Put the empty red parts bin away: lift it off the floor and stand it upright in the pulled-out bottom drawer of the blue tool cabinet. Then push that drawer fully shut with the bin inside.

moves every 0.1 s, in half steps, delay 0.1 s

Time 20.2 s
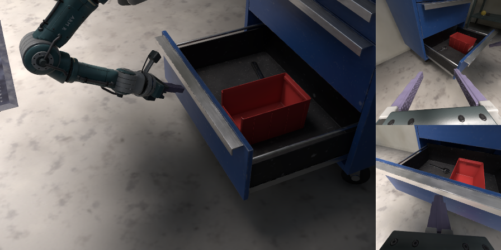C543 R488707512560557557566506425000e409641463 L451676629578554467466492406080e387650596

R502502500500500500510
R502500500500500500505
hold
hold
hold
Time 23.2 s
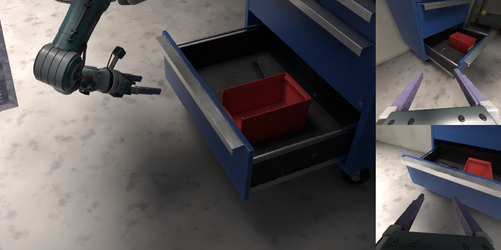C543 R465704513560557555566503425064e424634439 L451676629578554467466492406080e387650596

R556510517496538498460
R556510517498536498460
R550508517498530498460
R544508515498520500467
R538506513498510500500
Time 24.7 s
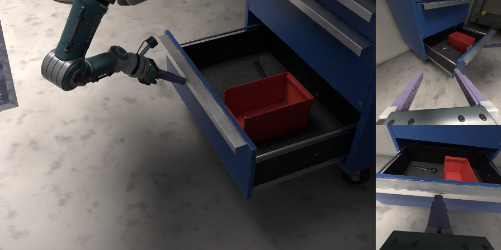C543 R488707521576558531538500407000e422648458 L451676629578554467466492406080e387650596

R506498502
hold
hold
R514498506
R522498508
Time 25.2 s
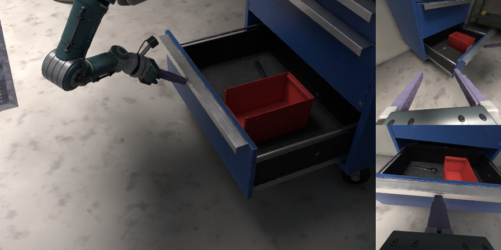C543 R489707521575558531538500407000e422648458 L451676629578554467466492406080e387650597

R536498515
R546498519
R558498523
R566498527
R574498529
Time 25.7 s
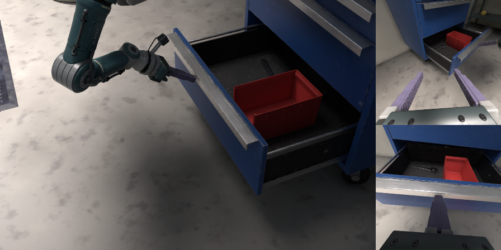C543 R499707525575558531538500407000e429653462 L451676629578554467466492406080e387650596

R578498531
R581496533
R583496533
R585496533
R585496533
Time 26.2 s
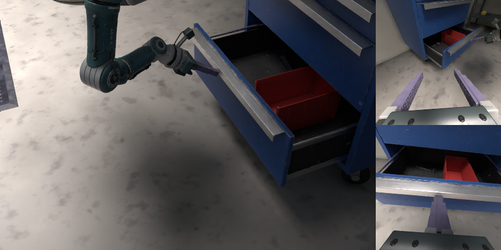C543 R517707533575558531538500407000e443659470 L451676629578554467466492406080e387650596

R585496533
R583496533
R581496533
R581496533
R581496533
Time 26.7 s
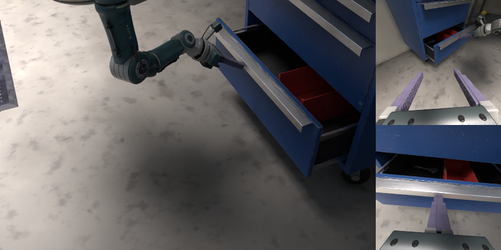C543 R538707541576558531538500407000e460660480 L451676629578554467466492406080e387650596

R579496533
R576498531
R572498529
R562498525
R554498523
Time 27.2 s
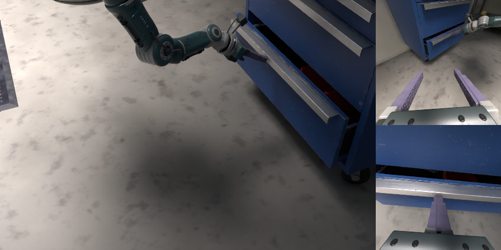C543 R556707549576557531538500407000e474655492 L451676629578554467466492406080e387650596

R542498519
R534498515
R526500510
R518500508
hold
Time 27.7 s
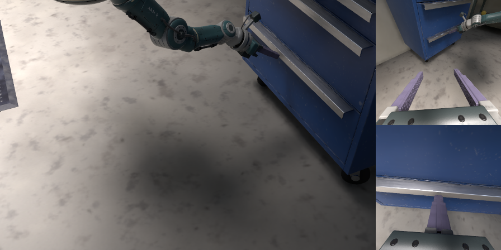C543 R564707552576557531538500407000e481650499 L452676629578554467466492406080e387650596

R500500500
hold
hold
hold
R482498492500500500540
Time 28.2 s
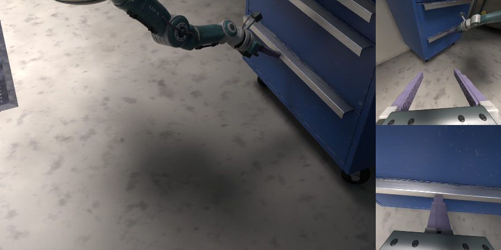C543 R564707552576557531538500407000e481649500 L451676629578554467466492406080e387650596

R460494481500500500540e469532451
R432490471500500500540
R417488465500500500540
R411486463500500500540
R417486465500500500540
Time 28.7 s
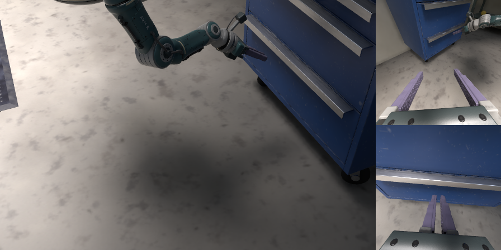C543 R547704545576557531538500407018e468659484 L451676629578554467466492406080e387650597

R434488473500500500540
R454490479500500500540
R476494490500500500540
R494500498500500500535
hold
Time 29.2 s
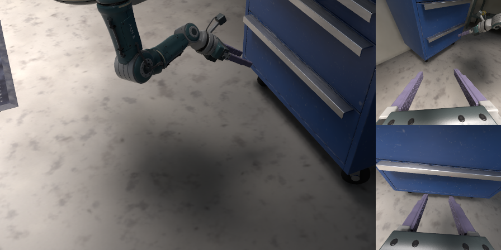C543 R537702541576557531538500408063e459660477 L451676629578554467466492406080e387650597

R502500500
hold
hold
hold
hold
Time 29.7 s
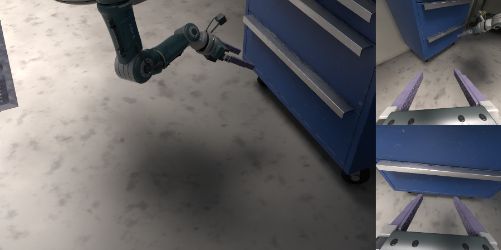C543 R537702541576557531538500408080e459660477 L451676629578554467466492406080e387650596

hold
hold
hold
hold
hold
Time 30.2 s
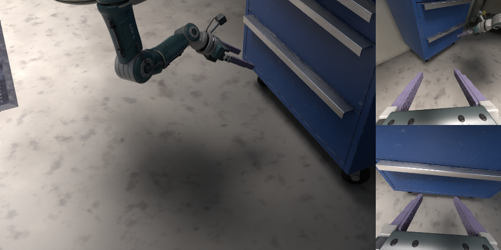C543 R537702541576557531538500408080e459660477 L451676629578554467466492406080e387650596

done
